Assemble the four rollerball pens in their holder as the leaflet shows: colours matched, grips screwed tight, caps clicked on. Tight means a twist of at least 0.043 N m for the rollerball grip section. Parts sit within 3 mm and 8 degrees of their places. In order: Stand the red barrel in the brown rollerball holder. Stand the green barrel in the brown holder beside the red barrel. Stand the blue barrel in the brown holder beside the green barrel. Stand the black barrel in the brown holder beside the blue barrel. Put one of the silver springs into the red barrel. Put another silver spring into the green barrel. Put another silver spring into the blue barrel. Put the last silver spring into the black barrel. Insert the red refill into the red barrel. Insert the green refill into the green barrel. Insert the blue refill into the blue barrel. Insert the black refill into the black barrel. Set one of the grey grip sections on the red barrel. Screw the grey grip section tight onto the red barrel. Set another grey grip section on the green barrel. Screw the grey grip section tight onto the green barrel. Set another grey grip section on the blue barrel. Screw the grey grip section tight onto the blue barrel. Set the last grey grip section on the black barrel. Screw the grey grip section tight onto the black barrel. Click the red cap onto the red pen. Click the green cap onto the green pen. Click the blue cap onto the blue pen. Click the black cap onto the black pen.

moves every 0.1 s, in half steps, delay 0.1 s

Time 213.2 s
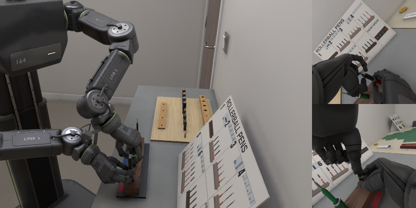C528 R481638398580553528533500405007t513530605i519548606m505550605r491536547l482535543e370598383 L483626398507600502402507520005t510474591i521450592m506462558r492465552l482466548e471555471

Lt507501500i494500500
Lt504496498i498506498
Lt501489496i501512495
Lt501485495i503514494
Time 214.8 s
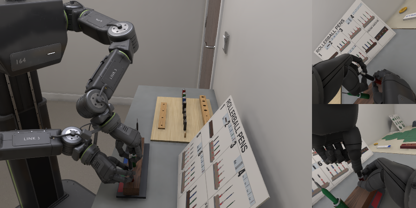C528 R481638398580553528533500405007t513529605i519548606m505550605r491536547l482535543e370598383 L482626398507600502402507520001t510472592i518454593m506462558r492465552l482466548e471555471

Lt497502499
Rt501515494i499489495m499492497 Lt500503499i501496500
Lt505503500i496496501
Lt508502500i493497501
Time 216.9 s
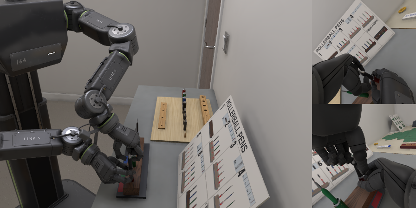C528 R482638398580553528533500405007t513529604i521547605m504550605r491536547l482535543e370598383 L481627398507600502402507520008t515475591i515446592m506463562r492466555l482467550e471556472

hold
L498498502
hold
Lt500499500i500502500
Lt500495500i501506500
hold
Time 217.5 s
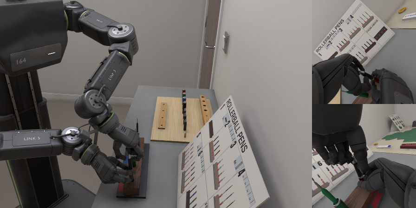C528 R482638398580553528533500405007t513529604i521547605m504550605r491536547l482535543e370598383 L481626398507600502402507520006t515474591i515448592m506463562r492466555l482467550e470556471

Li501506500
Li500500499
Lt500502499i500502498
Lt500498498i501506496m500500499r500500499
Lt501494496i502510495m500500497r500500497l500500498
Lt501492496i502512494
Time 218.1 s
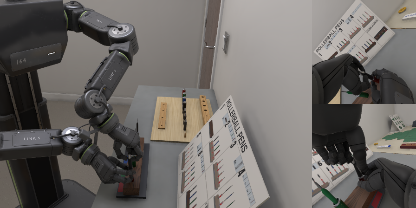C528 R482638398580553528533500405007t513529604i521547605m504550605r491536547l482535543e370598383 L481626398507600502402507520001t515471590i516451592m506463561r492466555l482467549e470556471

Lm500500497
Ri496489495 Lt501492496m500500497r500500498l501500498
Lr500500498
Lm500500497r500500498l501500498
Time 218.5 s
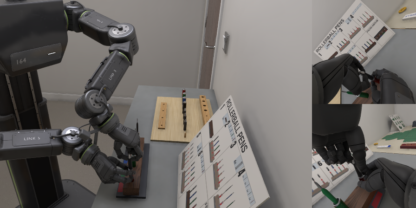C528 R482638398580553528533500405007t513529604i519548605m504550605r491536547l482535543e370598383 L481626398507600502402507520001t515470590i515451592m506463557r492466551l483467546e471556471

Lr500500498l500500498
hold
Lm500500498r500500498l500500498
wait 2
Lm500499498r500499499l500499499
hold
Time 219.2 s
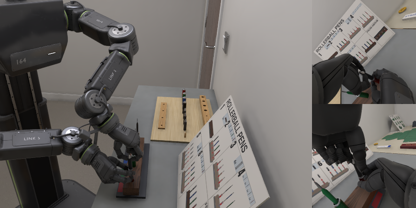C528 R482638398580553528533500405007t513529604i519548605m504550605r491536547l482535543e370598383 L481626398507600502402507520001t515470590i515451592m506462553r492466548l482466543e470556471

hold
hold
Lr499499499l500499499
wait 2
Li501508496m500500501r500500501l500500501
Lt500501499i500498499m500500502r500501502l500501502
Lt500504500i500495500r500501503
Lm500500502l501501502
Lt501503500m500500502r500500502
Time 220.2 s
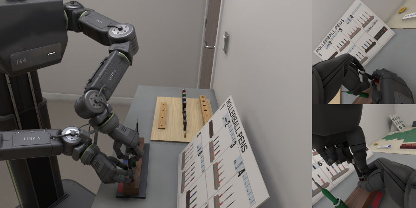C528 R481638398580553528533500405007t513529604i519548605m504550605r491536547l482535543e370598383 L481626398507600502402507520004t515472589i515448592m506462554r492466550l482466544e470556471

hold
Lm500500502r500500501l500500501
Lt500497499i500504499r500500501
Lt500491498i501510497l500500501
Lt501486496i502515495r500500501
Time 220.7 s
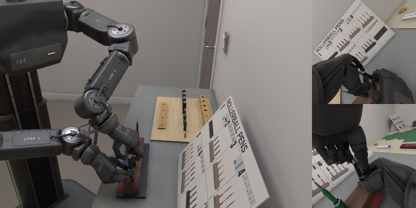C528 R481638398580553528533500405007t513529604i519548605m504550605r491536547l482535543e370598383 L481626398507600502402507520005t516473589i515448592m506462557r492466551l482466546e470556471

Lt499488496i503513494m500500501
Li503513494r500500501
Lt499489495
Li497511494
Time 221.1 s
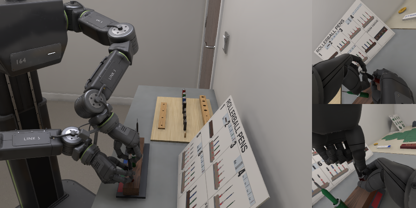C528 R482638398580553528533500405007t513529604i519548605m504550605r491536547l482535543e370598383 L481626398507600502402507520000t512469589i519451593m506462558r492466552l482466547e470556471

Lt501488494i501513492l501500501
Lt500487494
Li497513492
Lt503487494
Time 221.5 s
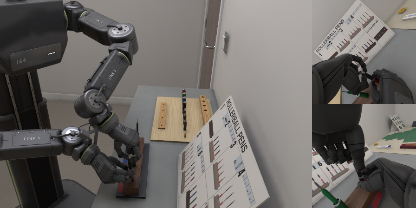C528 R482638398580553528533500405007t513529604i519548605m504550605r491536547l482535543e370598383 L481626398507600502402507520000t510468589i522453592m506462558r492466553l483466547e470556471

hold
Rt500515495i498489496m501492496 Lt499500500i500499500
L500500504t497502500i502497500
Lt495504500i502496500
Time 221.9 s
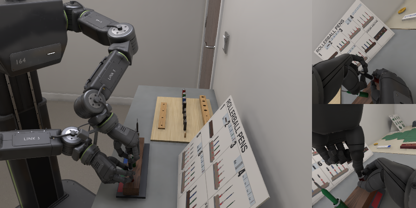C528 R481638398580553528533500405007t513529604i519548605m505550605r491536547l482535543e370598383 L481626398507600502402507520000t508467589i522454592m506462558r492466553l483466547e470556471

Lt498504500i501496500
Lt503504500i497495500
Lt508504500i493495500
Lt510503500i491496500
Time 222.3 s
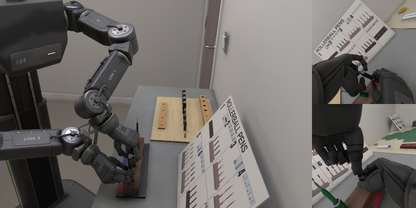C528 R481638398580553528533500405007t513529604i519548605m506550605r491536547l482535543e370598383 L481626398507600502402507520003t507472589i522449592m506462558r492466553l483466547e470556471

Lt507501500i494500500
Lt504495498i498507498
Lt502488496i502513496
Lt501486495i502514495
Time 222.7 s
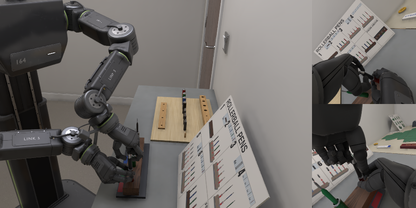C528 R481638398580553528533500405007t513529604i519548605m506550605r491536547l482535543e370598383 L481626398507600502402507520003t516471589i515449591m506462558r492466553l483466547e471556472

Lt499489496
Li501513494
Lt499488494i503513493
hold
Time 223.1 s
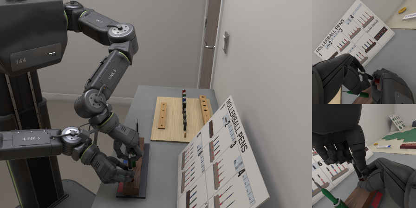C528 R481638398580553528533500405007t512529604i519548605m506550605r491536547l482535543e370598383 L481626398507600502402507520000t514470590i517451593m506462558r492466553l483466547e471556472

Lt500487494
hold
Li502513493
hold
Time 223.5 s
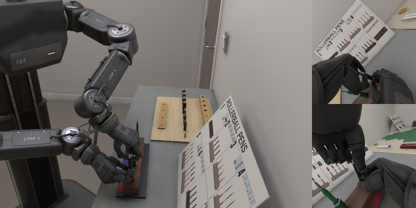C528 R481638398580553528533500405007t512529605i519548605m506550605r491536547l482535543e370598383 L481626398507600502402507520000t512469590i517451593m506462558r492466553l483466547e471556471

Lt501486494
Lt496500500i501500500
Lt496503500i502496500
Lt497505500i502495500
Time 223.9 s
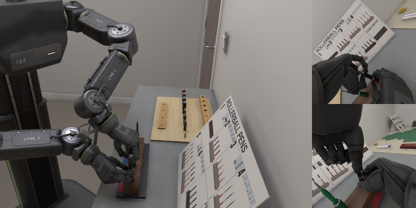C528 R481638398580553528533500405007t512529605i519548605m506550605r491536547l482535543e370598383 L481626398507600502402507520000t507467590i523455592m506462558r492466553l483466547e470556471

Lt501505500i499494500
Lt506505500i494495500
Lt509504500i491496500
Lt509502500i493499500
